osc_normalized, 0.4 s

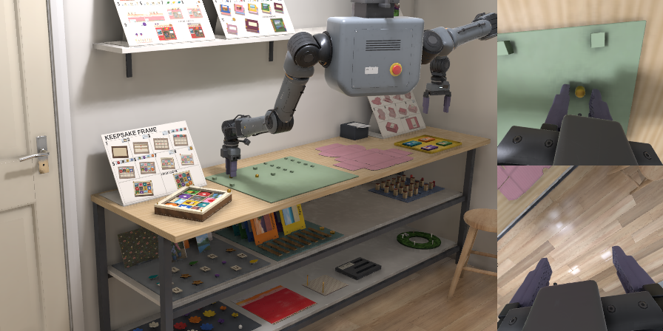R 389 -533 304, 0 0 -100, 0 -100 0, 94. L 538 385 30, 0 0 -100, 98 19 0, 32. Base. Camera -2229 1108 908, 92 -27 -28, -28 -96 1

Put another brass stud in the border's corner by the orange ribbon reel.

[0.000, 0.000, 0.000, 0.000, 0.000, 0.000, -1.00, -0.001, 0.000, -0.051, 0.000, 0.001, 0.007, 1.00, 0.000, 0.000, 0.000]
